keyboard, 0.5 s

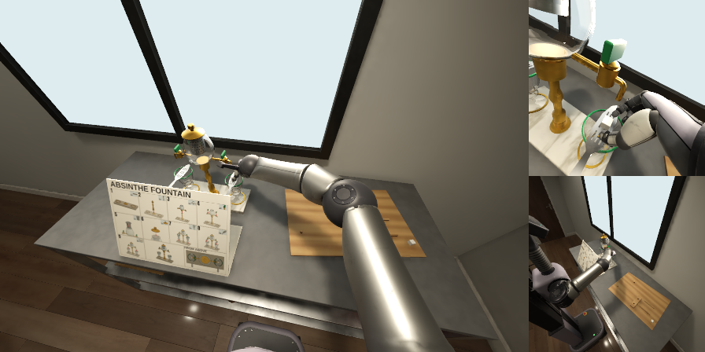R -118 511 498, -47 88 5, 15 2 99, 18, tips 13 18 104, 13 60 105, 6 36 62, -8 34 55. Base. Head 11 46. Camera 681, 0 72 70, 100 0 0

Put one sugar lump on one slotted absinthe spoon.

> d6 r10 s1 x1
